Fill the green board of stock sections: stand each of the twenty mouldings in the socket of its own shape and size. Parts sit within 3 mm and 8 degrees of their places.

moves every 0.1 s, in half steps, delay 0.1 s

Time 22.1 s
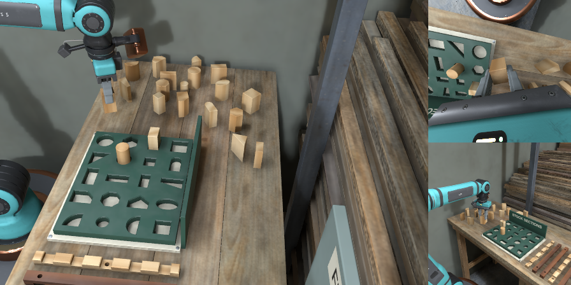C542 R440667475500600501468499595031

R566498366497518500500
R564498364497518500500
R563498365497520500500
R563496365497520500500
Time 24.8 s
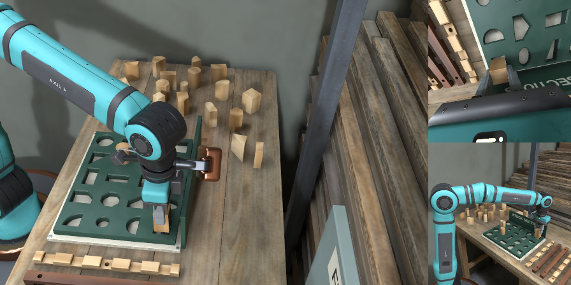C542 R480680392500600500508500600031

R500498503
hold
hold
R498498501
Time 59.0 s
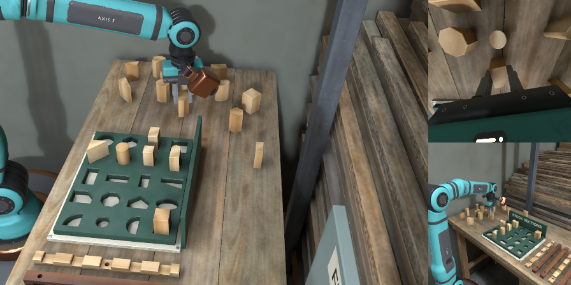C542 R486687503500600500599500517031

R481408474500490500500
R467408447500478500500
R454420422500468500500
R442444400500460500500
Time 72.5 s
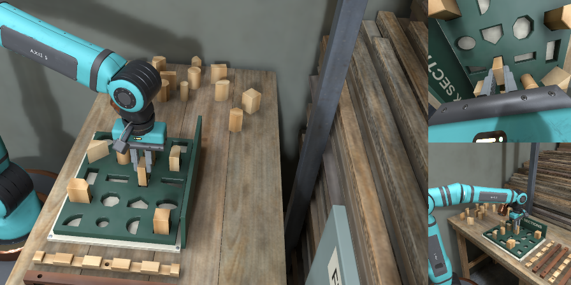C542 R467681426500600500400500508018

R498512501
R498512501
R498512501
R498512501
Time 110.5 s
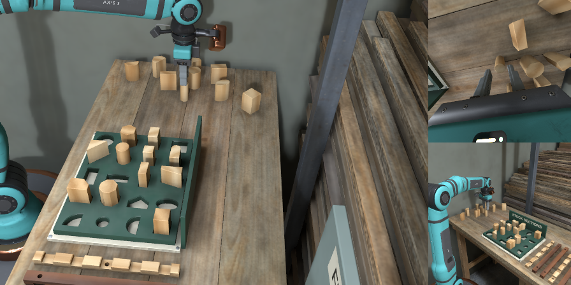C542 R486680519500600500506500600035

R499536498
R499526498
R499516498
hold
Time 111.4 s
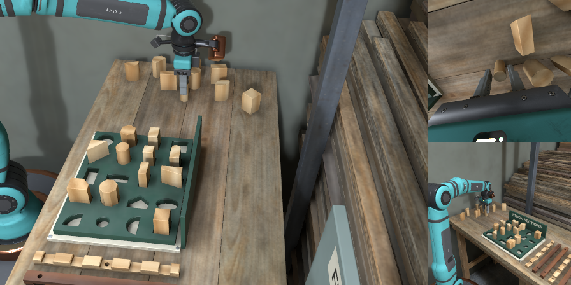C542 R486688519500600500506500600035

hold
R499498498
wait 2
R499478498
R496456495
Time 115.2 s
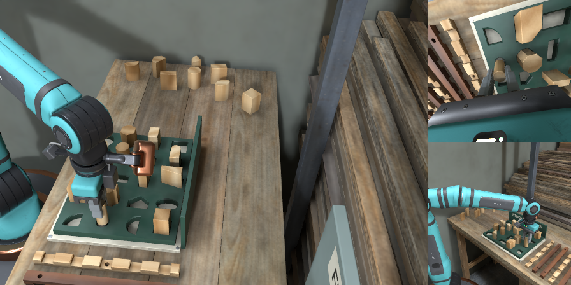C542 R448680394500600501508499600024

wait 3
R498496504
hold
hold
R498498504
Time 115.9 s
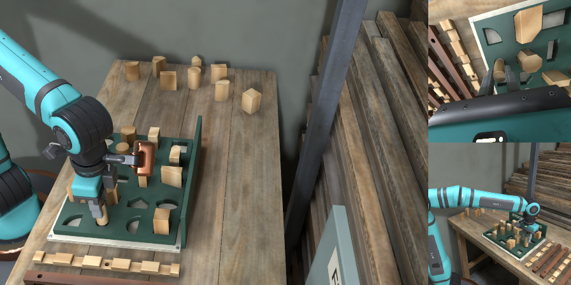C542 R448680394500600501508500600024

hold
hold
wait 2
R497500500
R497502500
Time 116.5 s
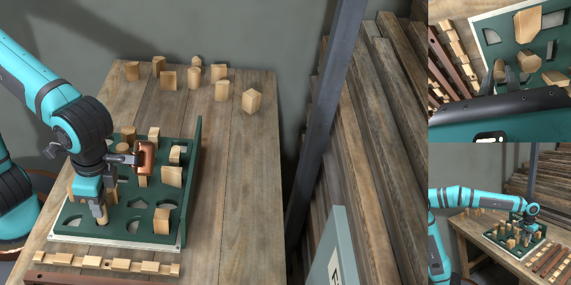C542 R448680395500600501508499600024

R497506500
R498508501
R497510503
R497512503
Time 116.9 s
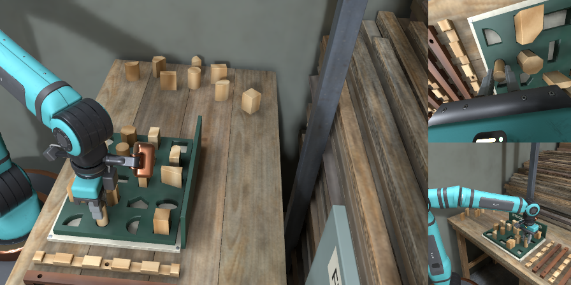C542 R447682394500600501508499600024

R498512501
R498512501
R498514501
R497512503
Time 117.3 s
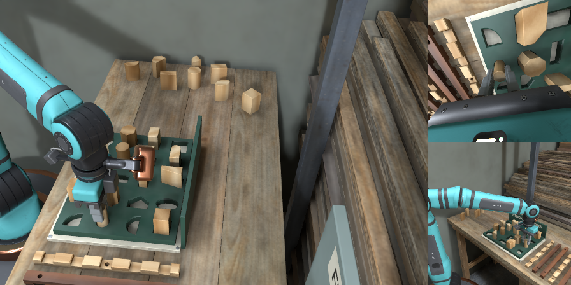C542 R447684394500600501508499600024

R498508501
R498502501
hold
hold
R498498501
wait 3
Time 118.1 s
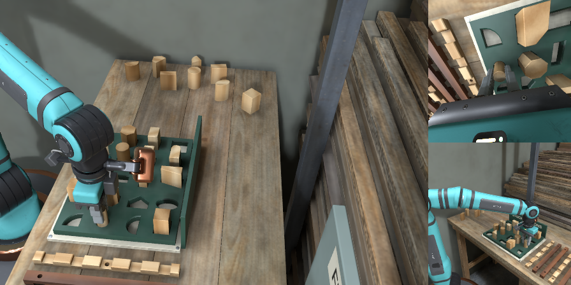C542 R447685395500600501508499600024

hold
hold
hold
hold
R498498501500500500510
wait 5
R498478501
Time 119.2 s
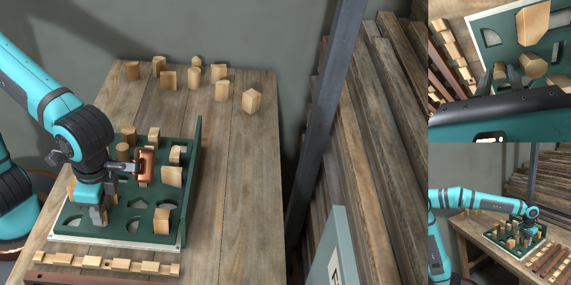C542 R447685395500600501508499600034

R500456503
R500426510
R503412526
R510422562499498498500
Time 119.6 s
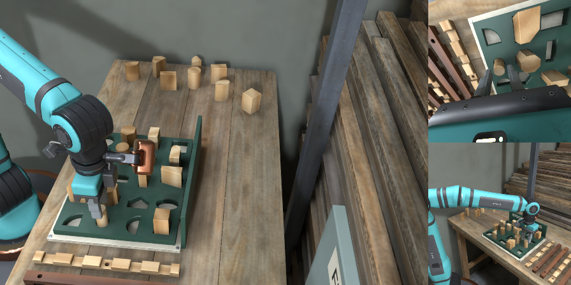C542 R448678395500600501508499600034

R516444598
R520472626500496500500
R521490636
R522502640502496499500
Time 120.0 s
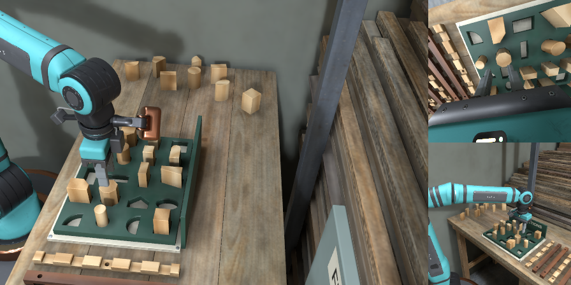C542 R450669411500600500507500600034

R522506640502496499500
R522506640502496499500
R522506640
R523506642502496499500
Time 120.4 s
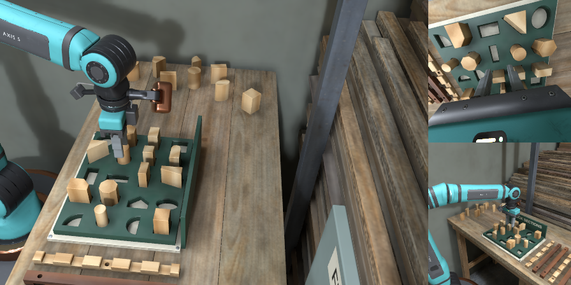C542 R455670433500600500504500600034

R523506642
R523508642502496499500
R523508639503496500500
R523508639503496500500
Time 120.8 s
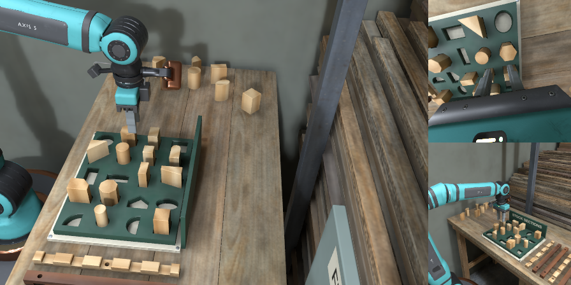C542 R459671456500600499503501600034

R523508639503496500500
R523506642
R523506642502496499500
R523506642
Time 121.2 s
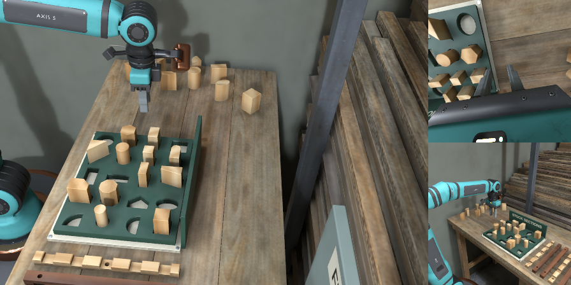C542 R463672479500600500500500600034

R523508642502496499500
R522508640503496500500
R523508639
R523508639503496500500
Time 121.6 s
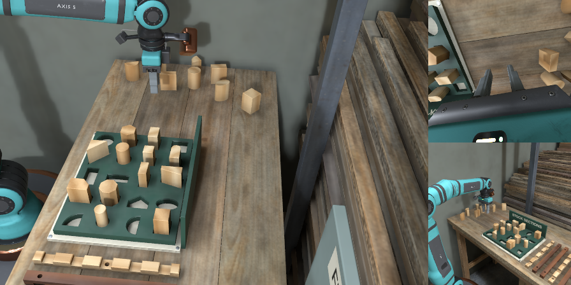C542 R467674502500600500498500600034

R523510639
R522512627
R518516610502498499500
R512520578
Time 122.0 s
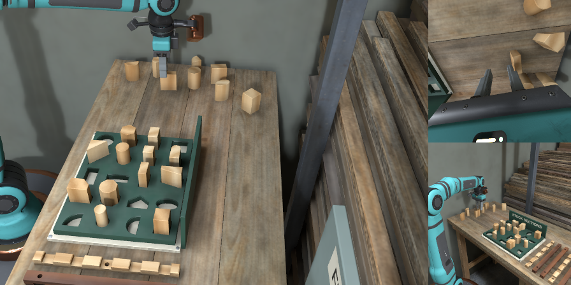C542 R471676524500600500497500600034

R508522551
R503516526
hold
hold
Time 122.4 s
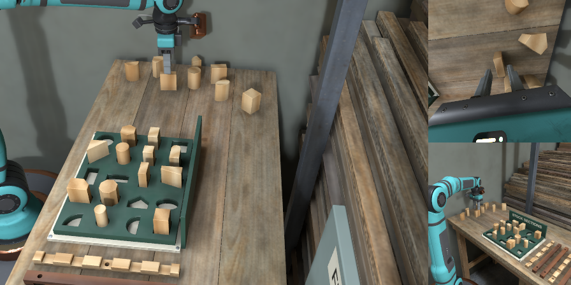C542 R473679533500600500496500600034

R499498498
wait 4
R499498496
hold
hold
hold
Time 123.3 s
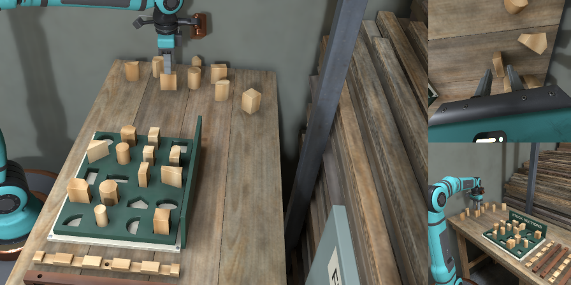C542 R473679533500600500496500600034

hold
R497516497
R497532497
R497542497
R499536498
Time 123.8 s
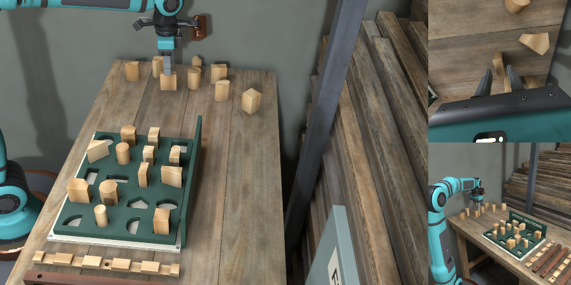C542 R473681533500600500496500600034

R497526500
R497516500500500500500
hold
hold
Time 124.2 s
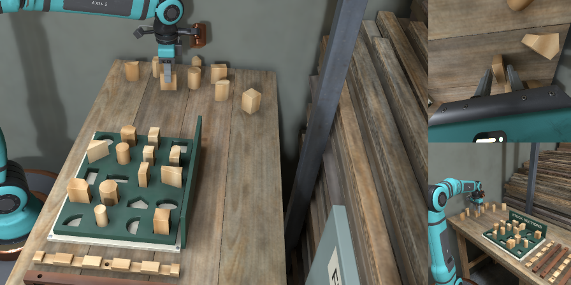C542 R473687533500600500496500600034

R499498498
hold
hold
R499498498500500500466
hold
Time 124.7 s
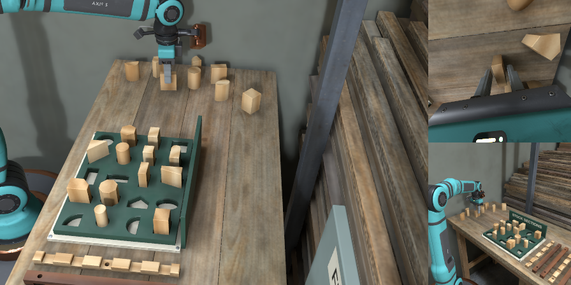C542 R473687533500600500496500600032

hold
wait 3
R497478497
R496458493
R492436468
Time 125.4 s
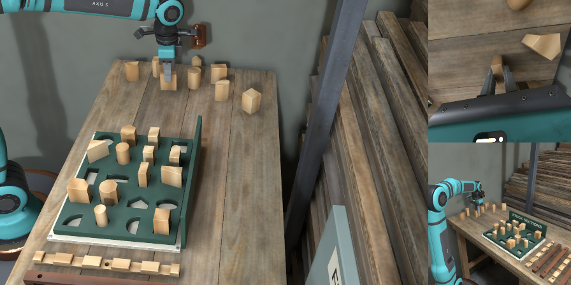C542 R473687533500600500496500600018

R487432440500502500500
R481440407
R476452385500504500500
R471464374500504500500
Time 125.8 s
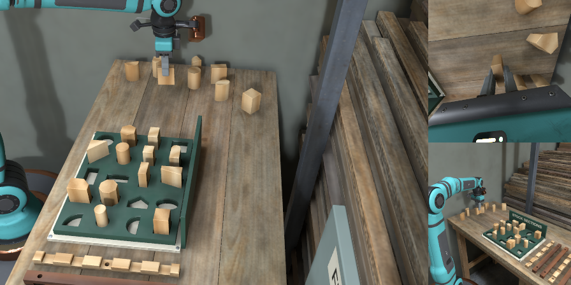C542 R471677525500600500497500600018

R470472369498504501500
R469478368498504501500
R472478368497504500500
R470480366499506498500
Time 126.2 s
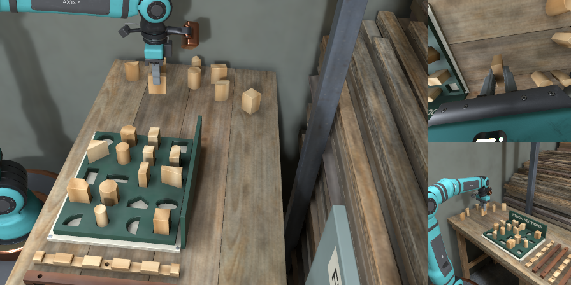C542 R467672504500600501499499600018

R470478366
R470480366498504501500
R472478368498504501500
R472480368498504501500
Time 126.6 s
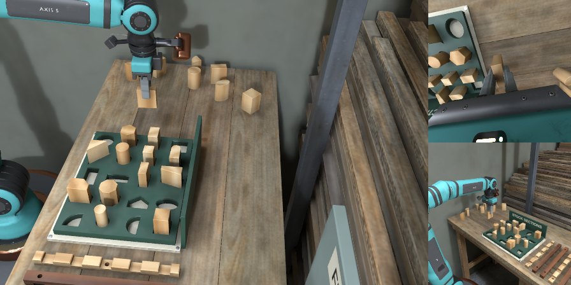C542 R462669482500600501502499600018

R470478366497504500500
R470478366497504500500
R470480366497504500500
R472484368497504500500
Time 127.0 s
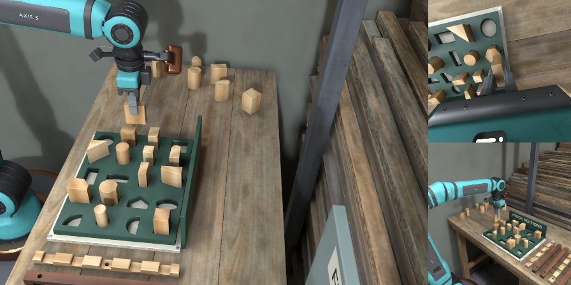C542 R457665461500600501504499600018

R472492368497504500500
R473514372498504501500
R474540384498504501500
R481564414
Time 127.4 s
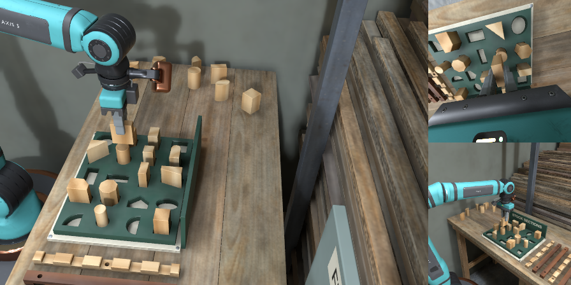C542 R453664439500600501506499600018

R487578446
R494570474497502500500
R497556490
R497530497
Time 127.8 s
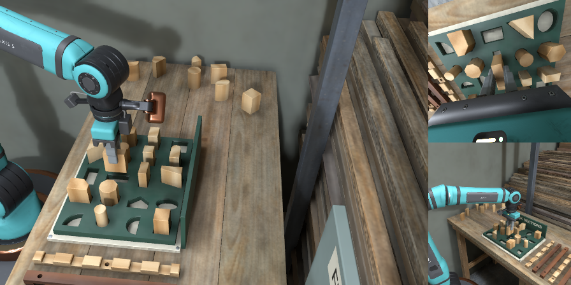C542 R450676428500600501508499600018

hold
hold
hold
hold
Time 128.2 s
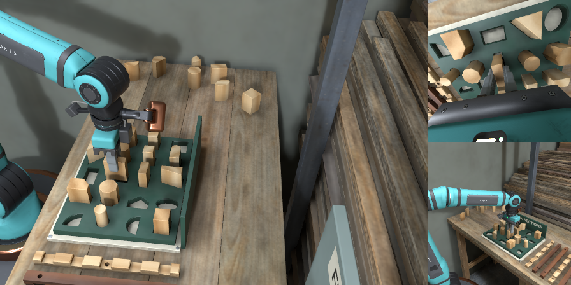C542 R450680427500600500508500600018

hold
R498498501
R498498504
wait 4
R497500500
R497502500
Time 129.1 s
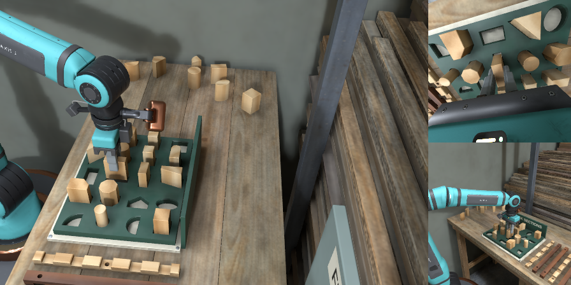C542 R450680427500600500508500600018

R497506500
R498510501
R498512501
R498512501
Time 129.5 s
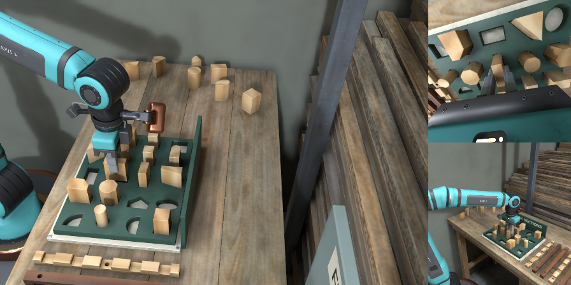C542 R450681427500600500508500600018

R497512500
R497512500
R497512500
R498512501
